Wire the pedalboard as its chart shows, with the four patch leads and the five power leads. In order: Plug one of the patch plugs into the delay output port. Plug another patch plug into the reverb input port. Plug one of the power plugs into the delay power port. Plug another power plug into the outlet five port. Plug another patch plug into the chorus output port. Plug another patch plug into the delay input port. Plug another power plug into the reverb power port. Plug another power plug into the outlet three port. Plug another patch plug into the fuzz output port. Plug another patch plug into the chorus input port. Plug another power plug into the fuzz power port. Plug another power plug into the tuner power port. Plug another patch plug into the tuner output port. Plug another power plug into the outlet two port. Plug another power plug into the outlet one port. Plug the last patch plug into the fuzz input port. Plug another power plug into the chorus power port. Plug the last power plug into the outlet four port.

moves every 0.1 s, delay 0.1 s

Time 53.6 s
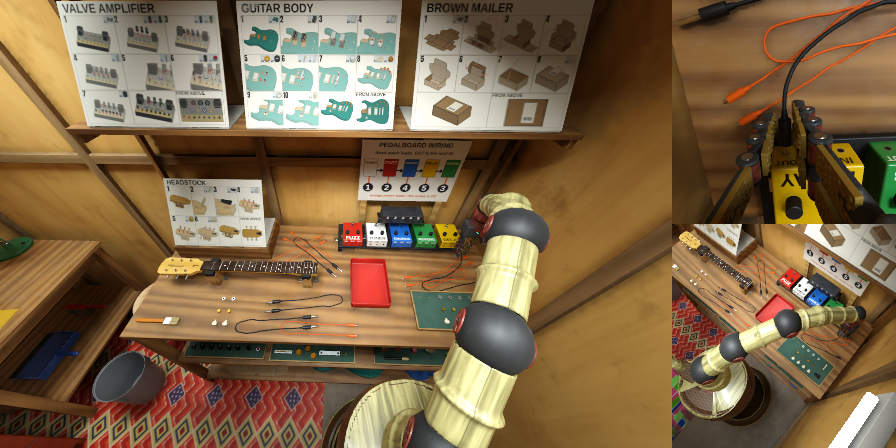C545 R638707411500600500400500505018e590589330

hold
R499498499500500500482
hold
hold
hold
hold
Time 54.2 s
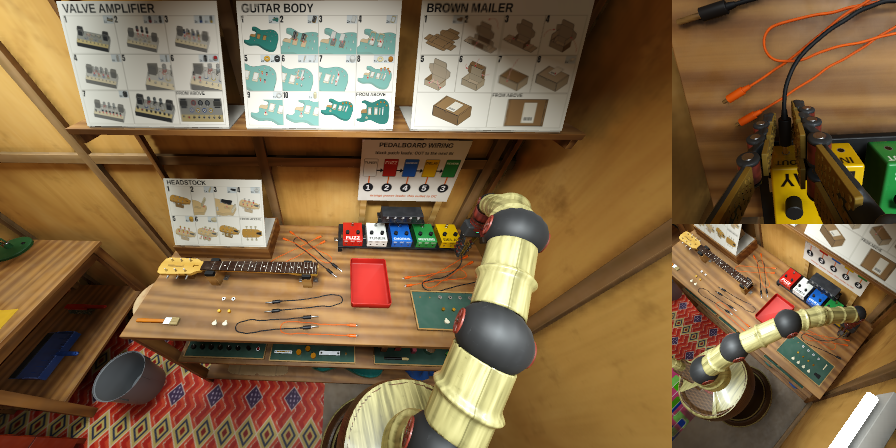C545 R638708411500600500400500505015e590589330

hold
hold
hold
hold
hold
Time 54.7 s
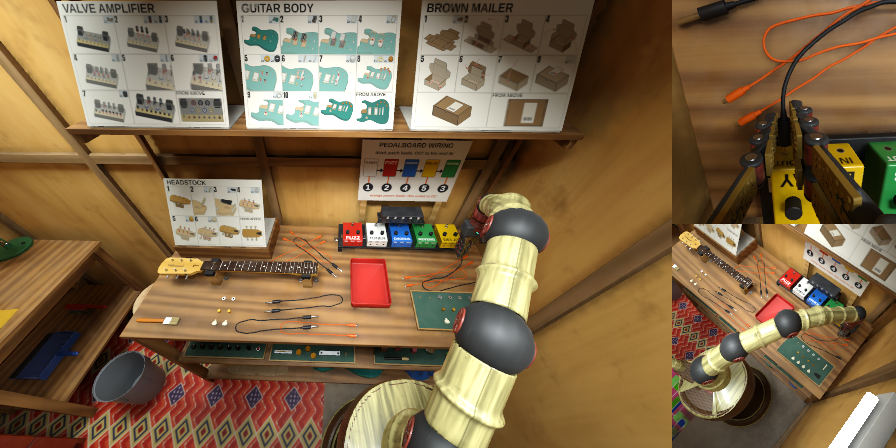C545 R638708411500600500400500505013e590589330

hold
hold
R500497498
R500496497
hold
R500496497500501499500
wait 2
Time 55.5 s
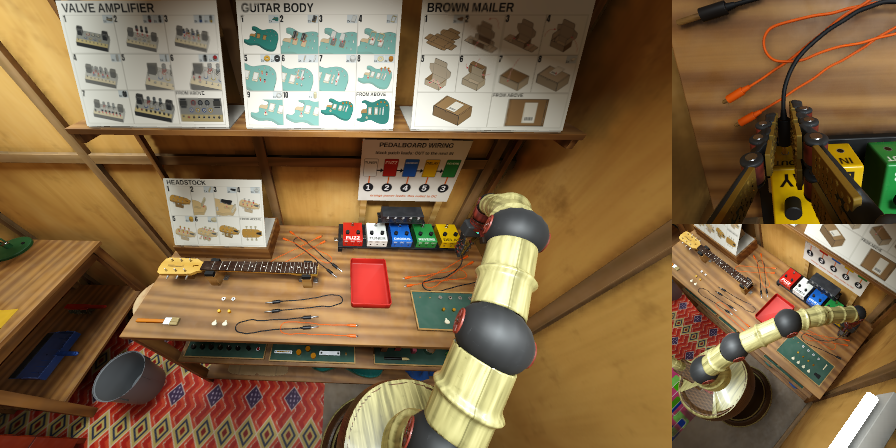C545 R638707411500600500400500505012e590589329

R500496502
R500496506
R501496510
R501496512
R501497514
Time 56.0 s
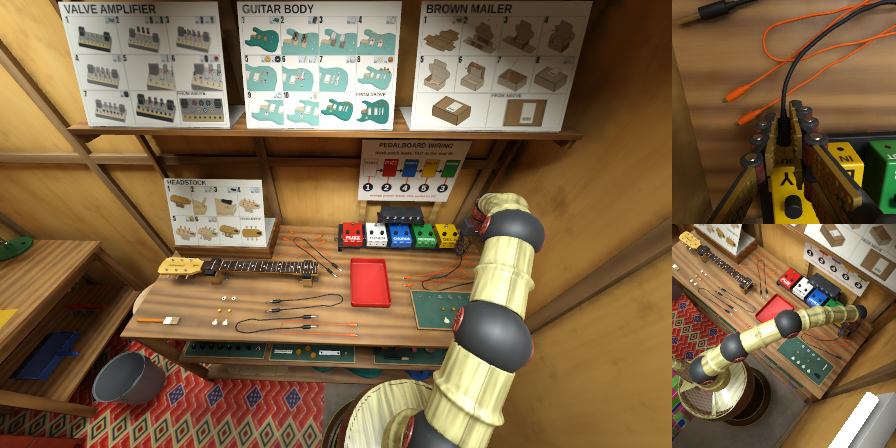C545 R639707413499600499400499504012e591591333

R501497515
R501496512
R501496507
R501496502
R500496497
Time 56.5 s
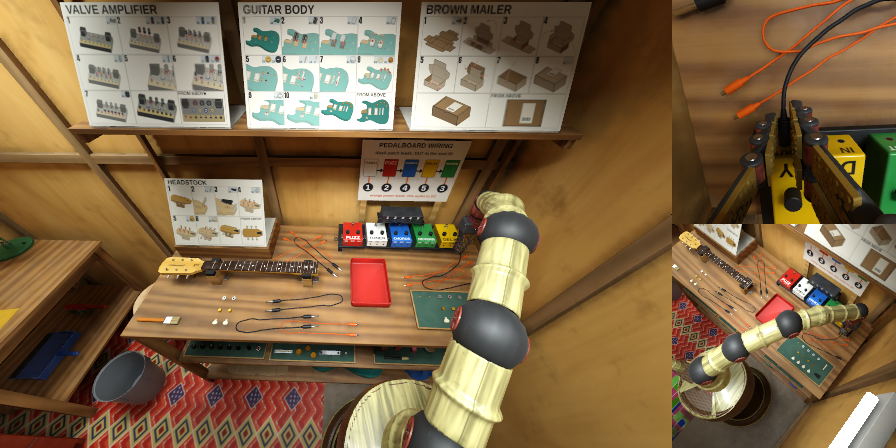C545 R639707416499600498400499504012e591594335

R500496496
hold
hold
R500496497501501500510
R500496497501501500508
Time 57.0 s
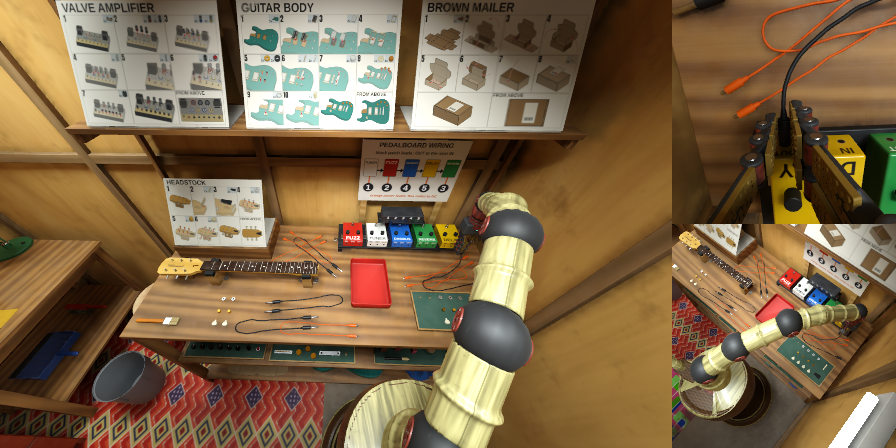C545 R639708414500600500400500505012e590591331

hold
hold
hold
hold
hold
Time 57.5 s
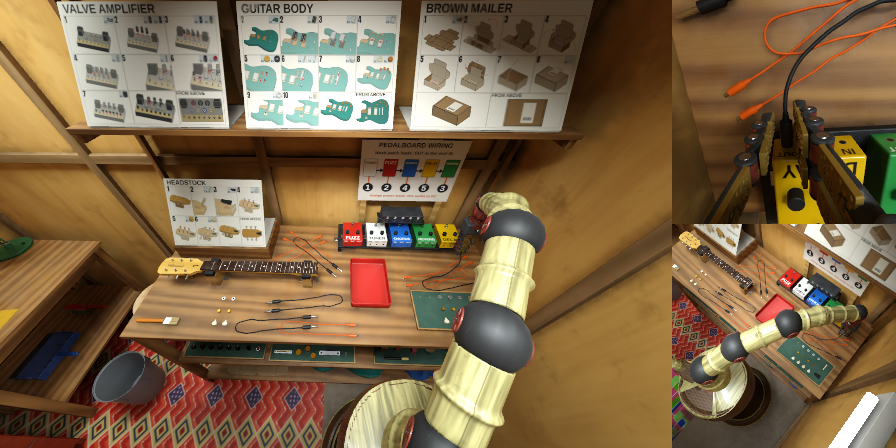C545 R639707414500600501400500505020e590590331

R498498499
hold
hold
hold
R499483498
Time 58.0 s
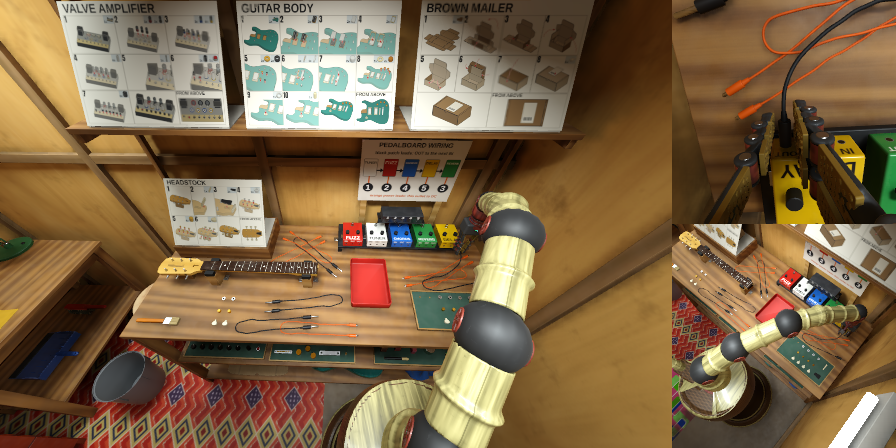C545 R639707414500600501400500506020e590590331

R500468495500502500500
R502460488500514500500
R504466480500527500500
R508479477500535500500
R511493475499539500500
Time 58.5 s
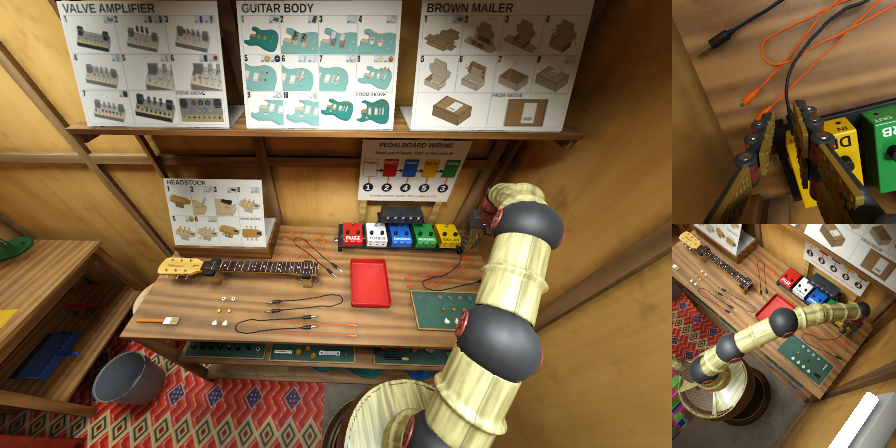C545 R640693409500600501403500526020e589581326

R512502476499540501500
R511503477500540500500
R511503477500540500500
R511503476500540500500
R512506474500539500500
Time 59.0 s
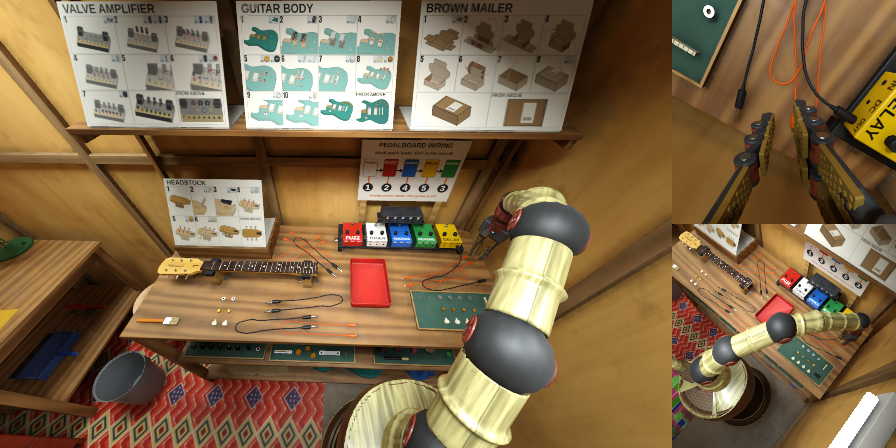C545 R647694396500600501454500589020e591576319

R512507475500536500500
R511505479500526500500
R508504483500515500500
R505502488
R503500492
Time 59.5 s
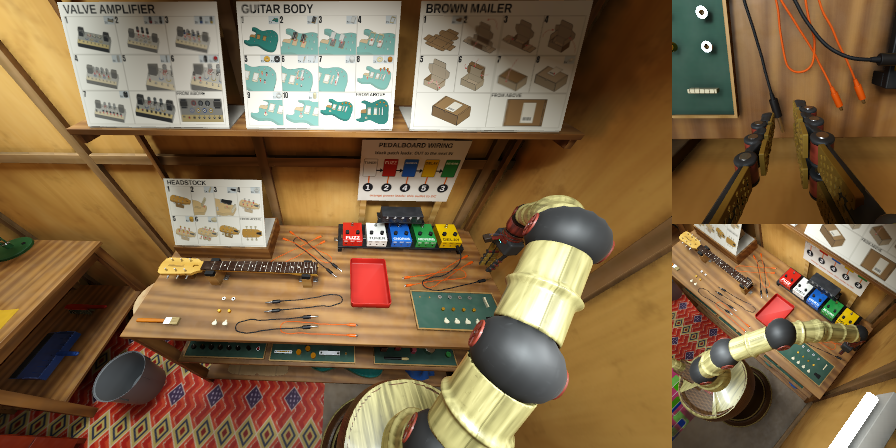C545 R653698385500600501502499600020e595574314

R501499496
R499498498500500500500
hold
R499498499
R500501498500499500508
R499513496500492500500
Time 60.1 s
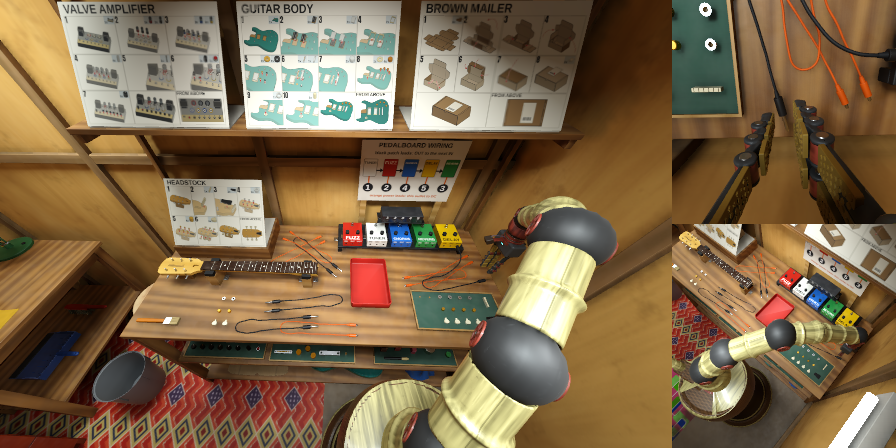C545 R653698384500600501502499600020e595574313

R498526494500486500500
R498535494500485500500
R499535495500488499500
R499527497500494499500
R498518498
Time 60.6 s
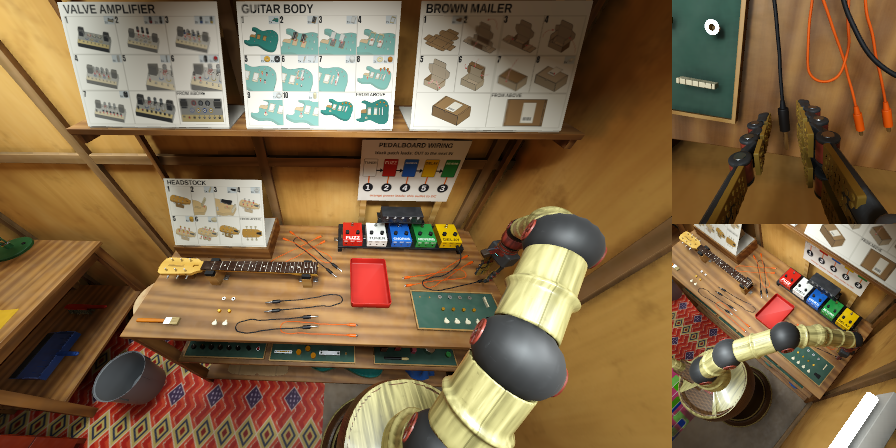C545 R653713382500600500481500598029e598581316

R499511499
R499507499
hold
hold
hold
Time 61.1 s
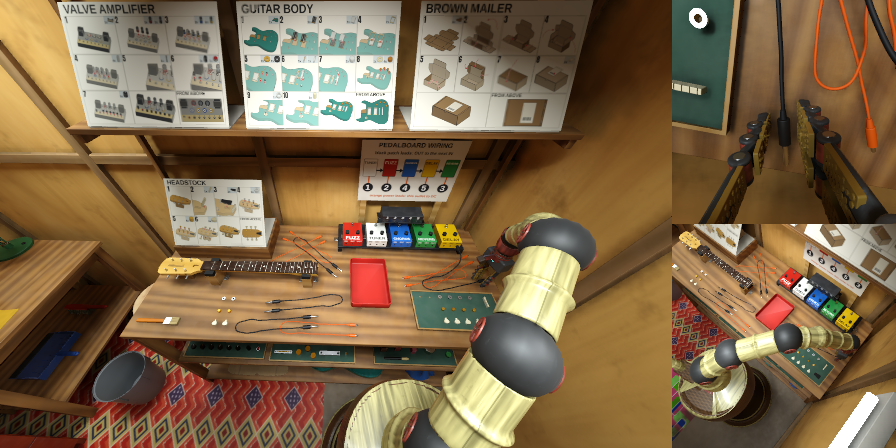C545 R653720382500600500480500598028e599584318

hold
R499499498500499500490
R499499498500499500490
R499499499500500500472
hold
hold
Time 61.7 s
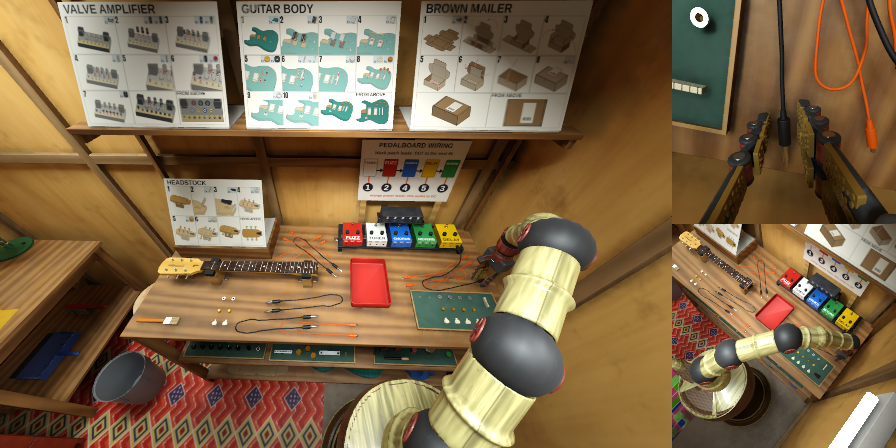C545 R653720382500600500479500598027e600584318

hold
hold
hold
hold
hold
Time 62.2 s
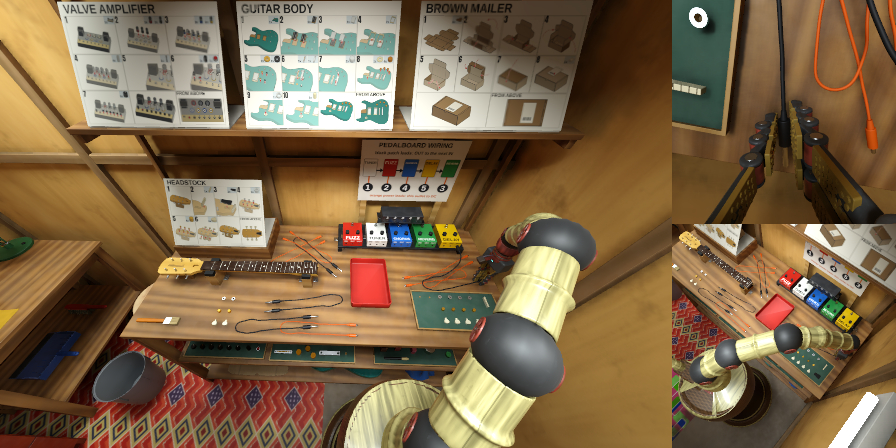C545 R653720381500600500479500598013e599584318

hold
hold
R498482499500499500500
R497465499500496500500
R493449500500489500500
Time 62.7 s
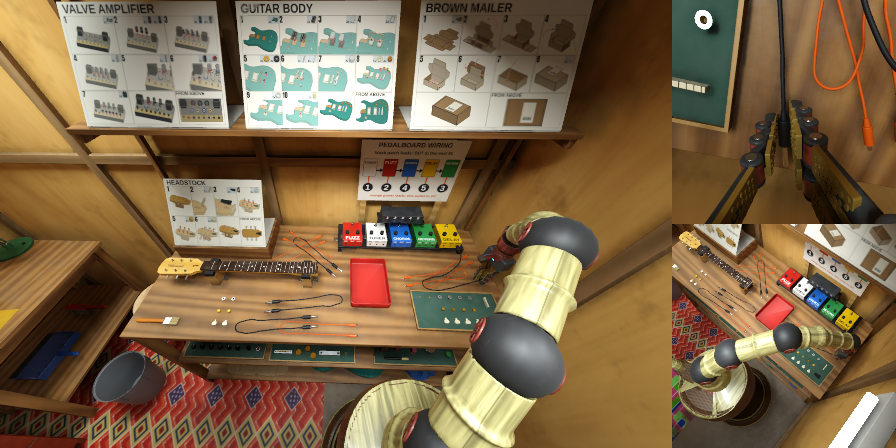C545 R652716381500600500478500598012e598583317

R487445502500481500500
R475450513500476500500
R464462525499475500500
R457476533499475500500
R453486537500475501500
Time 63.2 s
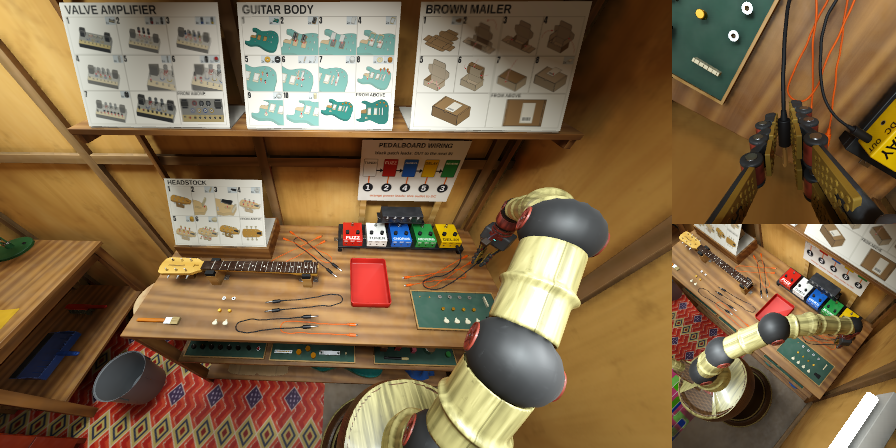C545 R641692390501600500443500582012e589569314

R450493535500475501500
R449497529500475500500
R447503514500473500500
R446509499501471501500
R452517485501470501500
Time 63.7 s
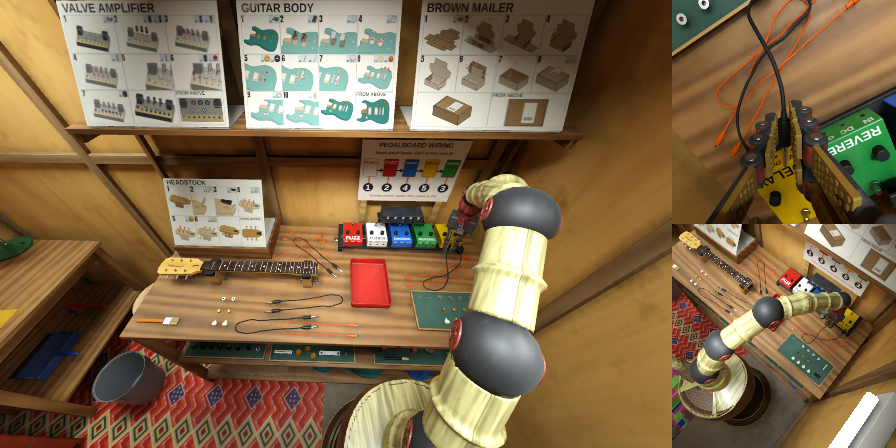C545 R613691403501600499410501544012e576568320

R460523479500470501500
R470522490500477501500
R480517505500486501500
R487511511500494500500
R491506508500498500500
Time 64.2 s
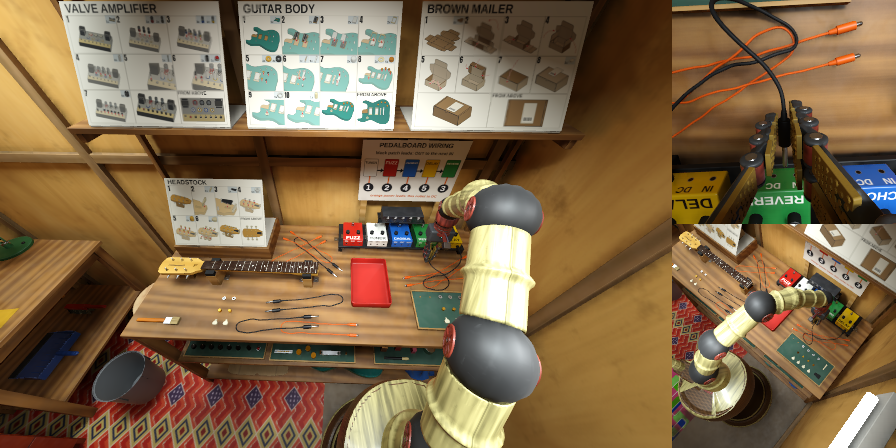C545 R597702401500600500400500505012e568567322

R494501504
R496499501
R498499500
hold
hold
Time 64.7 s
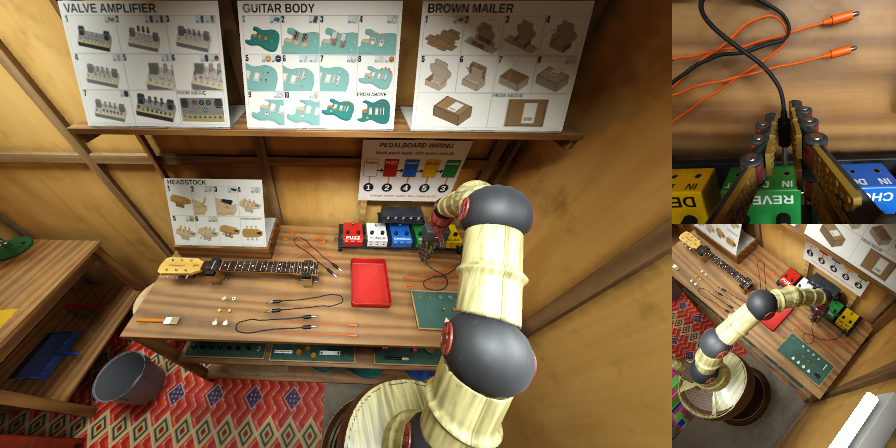C545 R595704403500600500400500504012e567569324

hold
R499503502501499500500
R499507506
R499507508501500500500
R499502509
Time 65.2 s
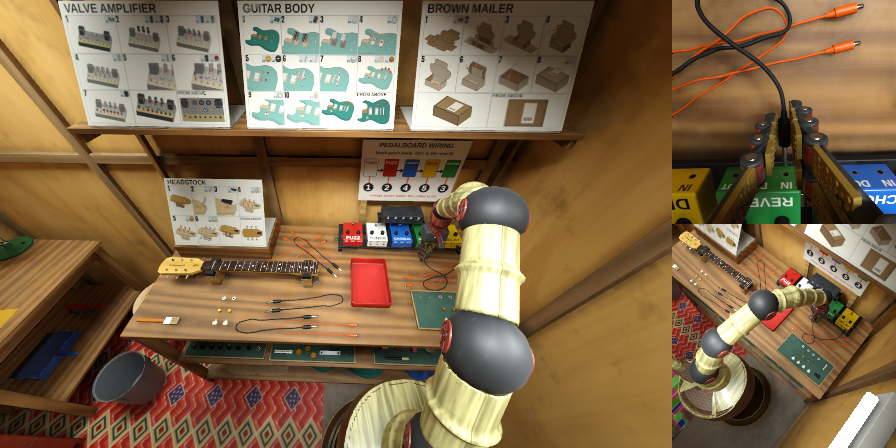C545 R595707406500600501400500503012e568571326

R499499506
R500497505
R500497505
R499498505
R499498504
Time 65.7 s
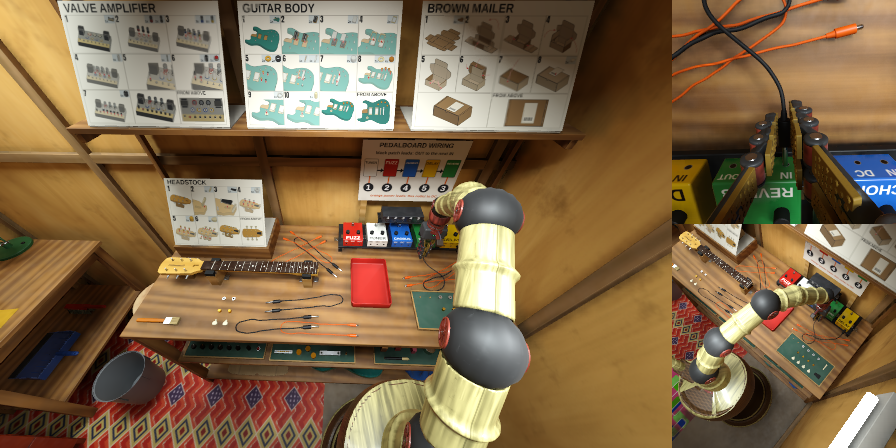C545 R595707409500600501400500503012e568574328

R500498501
hold
hold
R500498504
R500498509
